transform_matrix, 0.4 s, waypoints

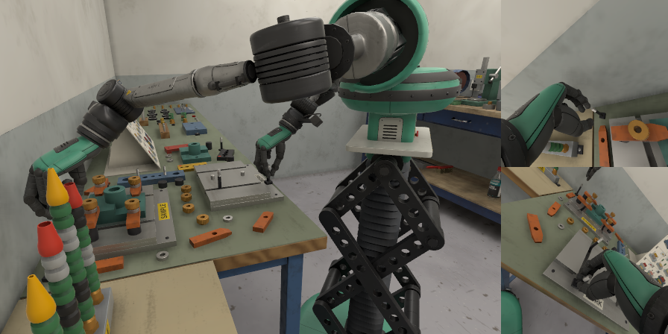R 283 122 61, 5 4 -100, 66 75 7, 1, tips 15 38 124, 24 53 125, 7 55 125, -10 41 60, -21 40 54. L 473 623 130, 6 11 -99, -40 -91 -13, 19, tips 15 -29 125, 23 -64 125, 6 -64 125, -10 -40 65, -21 -39 59. Base. Camera -64 906 381, 44 -84 -33, -89 -46 -1
right matrix: -0.754 0.655 0.055 0.283 0.657 0.753 0.041 0.122 -0.015 0.067 -0.998 0.061; gripper: 0.001; thumb: 0.015 0.038 0.124; index: 0.024 0.053 0.125; middle: 0.007 0.055 0.125; ring: -0.010 0.041 0.060; little: -0.021 0.040 0.054
left matrix: 0.915 -0.400 0.058 0.473 -0.404 -0.907 0.115 0.623 0.007 -0.128 -0.992 0.130; gripper: 0.019; thumb: 0.015 -0.029 0.125; index: 0.023 -0.064 0.125; middle: 0.006 -0.064 0.125; ring: -0.010 -0.040 0.065; little: -0.021 -0.039 0.059
base: 0.000 0.000 0.000

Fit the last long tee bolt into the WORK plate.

right matrix: -0.759 0.648 0.056 0.283 0.651 0.758 0.050 0.122 -0.010 0.074 -0.997 0.062; gripper: 0.000; thumb: 0.015 0.042 0.123; index: 0.023 0.050 0.125; middle: 0.006 0.053 0.125
left matrix: 0.996 -0.090 0.011 0.483 -0.090 -0.986 0.140 0.659 -0.001 -0.140 -0.990 0.115; thumb: 0.015 -0.030 0.125; little: -0.022 -0.039 0.059
